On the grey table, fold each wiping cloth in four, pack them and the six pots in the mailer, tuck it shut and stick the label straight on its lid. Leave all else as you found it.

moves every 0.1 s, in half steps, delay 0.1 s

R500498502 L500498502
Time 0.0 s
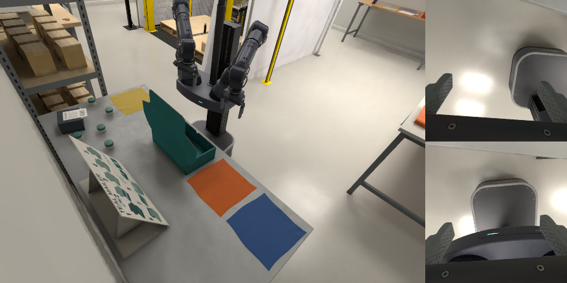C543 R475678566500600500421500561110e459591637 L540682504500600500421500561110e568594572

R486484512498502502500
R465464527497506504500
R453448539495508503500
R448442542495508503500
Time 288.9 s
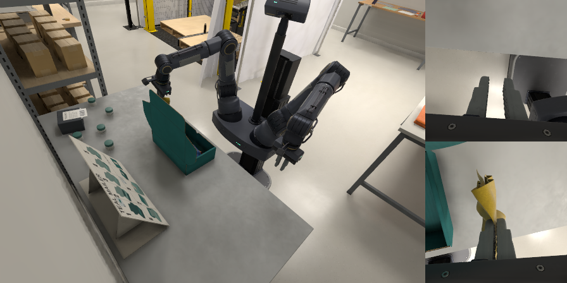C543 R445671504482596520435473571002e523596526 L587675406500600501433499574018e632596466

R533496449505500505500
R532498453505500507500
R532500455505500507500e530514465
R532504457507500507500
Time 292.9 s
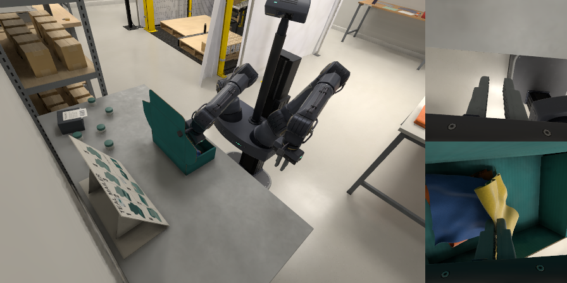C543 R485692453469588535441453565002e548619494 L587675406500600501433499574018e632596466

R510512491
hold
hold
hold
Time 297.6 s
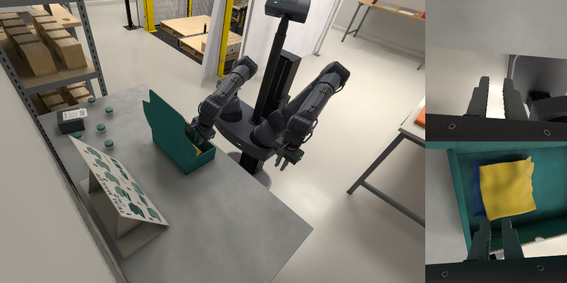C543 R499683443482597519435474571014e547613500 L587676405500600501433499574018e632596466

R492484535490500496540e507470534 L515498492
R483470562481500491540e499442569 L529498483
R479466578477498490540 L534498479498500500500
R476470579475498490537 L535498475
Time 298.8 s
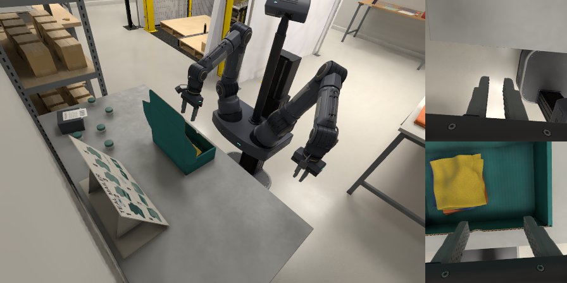C543 R482675481482597484433500574070e541590546 L604676392500600500433500574018e627594464

R472500546 L520498487
R491500519
hold
hold
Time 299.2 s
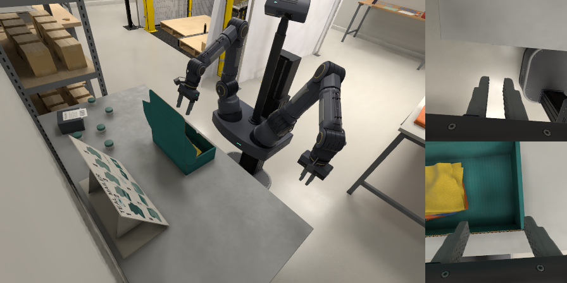C543 R476675491475594477432500574070e538589558 L609675389500600500433500574018e625594462

L500498502
R500498502 B501494500
B503485500
B505473500
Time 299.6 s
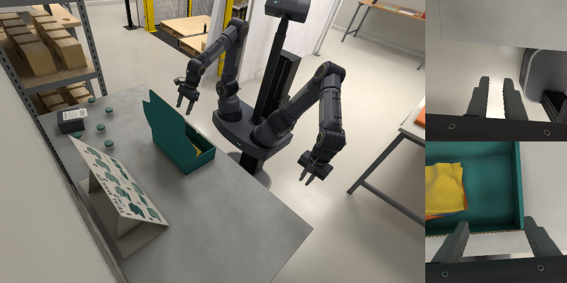C543 R476675491475594477433500574070e538589558 L609676389500600500433500574018e625594463

B507463500
B508454501
B510446501
B511440501
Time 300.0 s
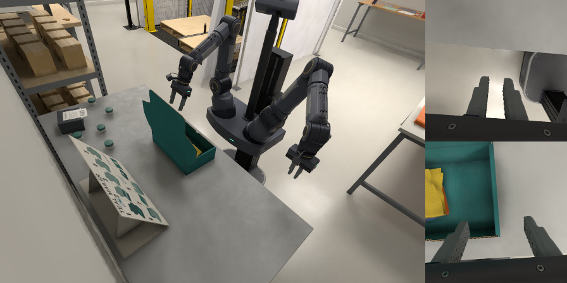C543 R464675500475594477433500574070e526589567 L597676398500600500433500574018e613594472

B512435501
B512433501
B512432500
B512434500
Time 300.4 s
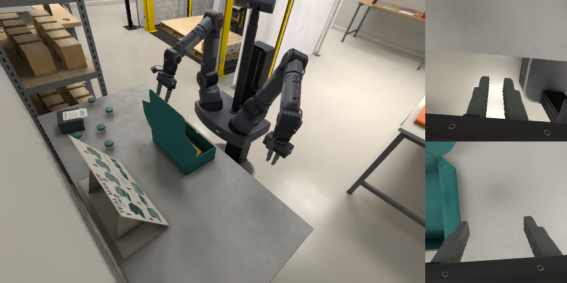C543 R442675516475594477432500574070e505589584 L576675415500600500433500574018e592594488

B511436501
B510443501
B509449501
B507460500
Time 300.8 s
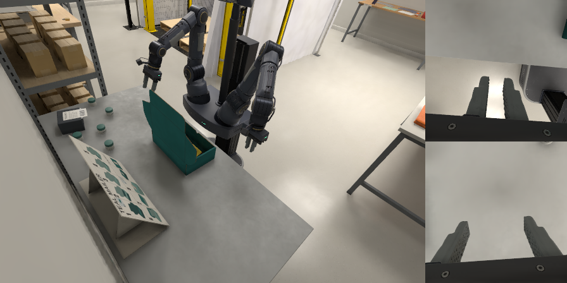C543 R421675533475594477432500573070e483589600 L555675432500600500432500574018e571594505

B505470500
B504480500
B502490500
hold
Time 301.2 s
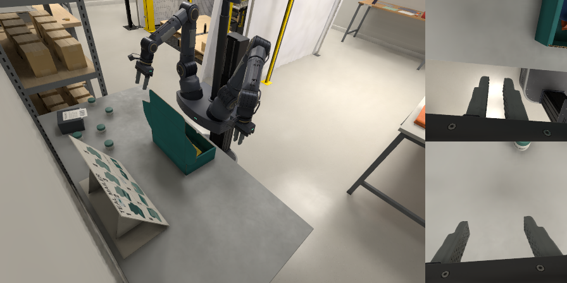C543 R410675542475594477432500573070e472589609 L544675440500600500432500574018e560594514

hold
hold
hold
B500500501
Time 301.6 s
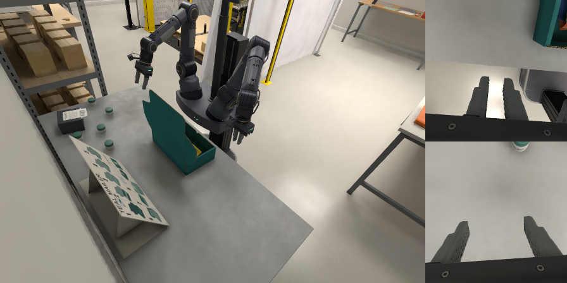C543 R410675542475594477432500573070e472589609 L543675440500600500432500574018e559594514

B502500510
B505499526
B509499543
B510499551
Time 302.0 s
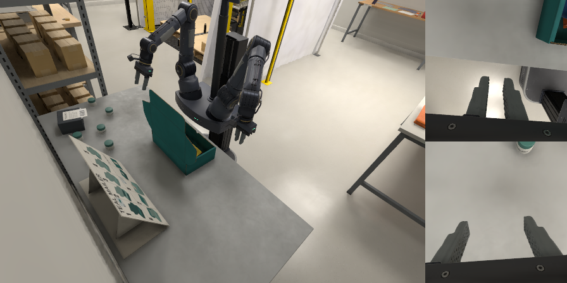C543 R410675538476594476430500571070e470589607 L547675441500600500430500571018e561594515

B510499550
B507499537
B504500520
hold
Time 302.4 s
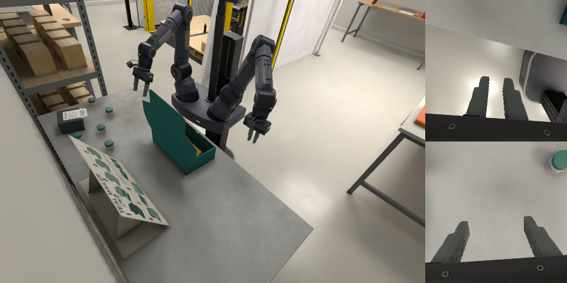C543 R414675521479594473421500561070e464589598 L563675444500600500421500561018e566594519

hold
hold
hold
R478506474498496502493
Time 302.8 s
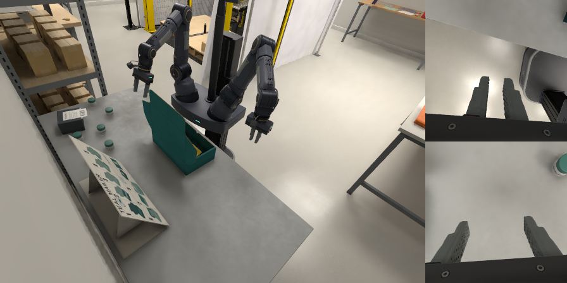C543 R414675520480594473420500560070e464589598 L564675444500600500421500561018e567594520

R457512444495492503500
R443516430493490503500
R447514430491490505500
R449514431491490505500
